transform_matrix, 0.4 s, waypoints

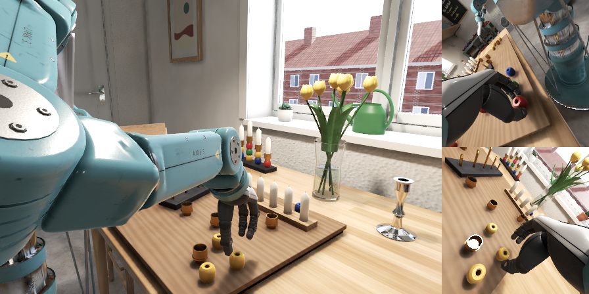R 345 -340 82, 0 0 -100, 94 34 0, 52, tips 15 13 124, 24 80 125, 6 80 125. L 248 259 46, 0 0 -100, -17 99 0, 32, tips 15 -24 124, 24 -71 125, 6 -71 125. Base. Camera 19 -706 374, 60 77 -23, 79 -62 0
right matrix: -0.340 0.940 -0.001 0.345 0.940 0.340 0.002 -0.340 0.002 0.000 -1.000 0.082; gripper: 0.052; thumb: 0.015 0.013 0.124; index: 0.024 0.080 0.125; middle: 0.006 0.080 0.125
left matrix: -0.986 -0.168 -0.003 0.248 -0.168 0.986 0.002 0.259 0.003 0.002 -1.000 0.046; gripper: 0.032; thumb: 0.015 -0.024 0.124; index: 0.024 -0.071 0.125; middle: 0.006 -0.071 0.125
base: 0.000 0.000 0.000

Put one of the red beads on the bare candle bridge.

right matrix: -0.340 0.940 -0.001 0.345 0.940 0.340 0.002 -0.340 0.002 0.000 -1.000 0.081; thumb: 0.015 0.012 0.124; index: 0.024 0.079 0.126
left matrix: -0.986 -0.169 -0.002 0.248 -0.169 0.986 0.003 0.259 0.002 0.003 -1.000 0.042; gripper: 0.003; thumb: 0.017 -0.049 0.117; index: 0.023 -0.056 0.122; middle: 0.006 -0.057 0.121
